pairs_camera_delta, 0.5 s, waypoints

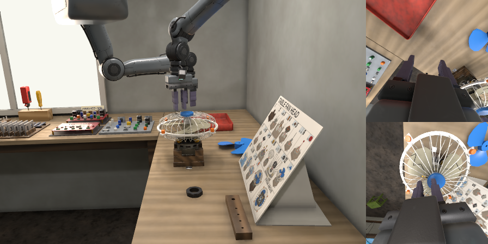R -12 -61 1166, 4 97 26, 94 -12 32, 23. L 29 -95 1480, 4 96 26, 51 21 -84, 64. Base. Camera 473, -4 -96 -26

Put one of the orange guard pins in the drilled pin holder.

R: position x=-59 y=+15 z=+95 rotation rx=-0.8 ry=-22.8 rz=-6.0 | L: position x=+0 y=+0 z=-1 | base forward=+0 left=+0 turn_left=+0.0
